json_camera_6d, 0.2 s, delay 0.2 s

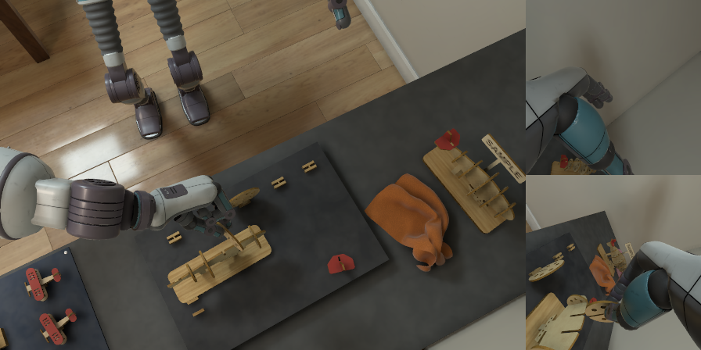R -78 96 968, 46 58 68, 77 -64 2, 0, tips 21 48 153, 25 67 155, 9 55 79. L 165 -265 734, 61 79 0, -78 60 -18, 119, tips 21 14 152, 30 -130 154, 6 -130 154. Camera 1984, 0 -29 -96
{"right": {"position": [-0.078, 0.096, 0.968], "rotation": [-0.444, -0.512, 0.736, 0.771, -0.636, 0.023], "gripper": 0.000, "thumb": [0.021, 0.048, 0.153], "index": [0.025, 0.067, 0.155], "middle": [0.009, 0.055, 0.079]}, "left": {"position": [0.165, -0.265, 0.734], "rotation": [0.144, -0.109, -0.983, -0.777, 0.603, -0.181], "gripper": 0.119, "thumb": [0.021, 0.014, 0.152], "index": [0.030, -0.130, 0.154], "middle": [0.006, -0.130, 0.154]}}

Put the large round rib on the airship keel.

{"right": {"position": [-0.061, 0.098, 0.974], "rotation": [-0.283, -0.582, 0.763, 0.882, -0.471, -0.032], "gripper": 0.000, "thumb": [0.022, 0.057, 0.149], "index": [0.026, 0.057, 0.152], "middle": [0.009, 0.055, 0.079]}, "left": {"position": [0.165, -0.265, 0.734], "rotation": [0.145, -0.109, -0.983, -0.778, 0.602, -0.181], "gripper": 0.119, "thumb": [0.021, 0.013, 0.152], "index": [0.030, -0.130, 0.154], "middle": [0.006, -0.130, 0.154]}}
